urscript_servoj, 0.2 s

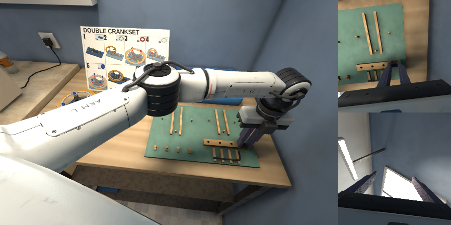R joints 167 -6 147 8 88 57 -124, 385 -15 1883, 63 71 32, 44 2 -90, 128. L joints 83 -16 -91 46 -95 86 81, 496 -118 895, 0 0 -100, 32 -95 0, 22. Torso joints 391. Base. Head 22 48. Camera 143 30 1359, 62 26 -74, 38 -92 0
servoj([2.9145, -0.1099, 2.5714, 0.1434, 1.5405, 1.0005, -2.1724]) # right
rq_move(0) # right
servoj([1.4440, -0.2783, -1.5917, 0.8037, -1.6661, 1.4987, 1.4163]) # left
rq_move(211) # left
set_torso([0.391])
set_base([0.000, 0.000, 0.0000])
set_head([0.3915, 0.8362])

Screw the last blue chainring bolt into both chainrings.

servoj([1.4457, -0.2779, -1.5909, 0.8052, -1.6654, 1.5001, 1.4172]) # left
rq_move(241) # left
set_base([0.000, 0.000, 0.0003])
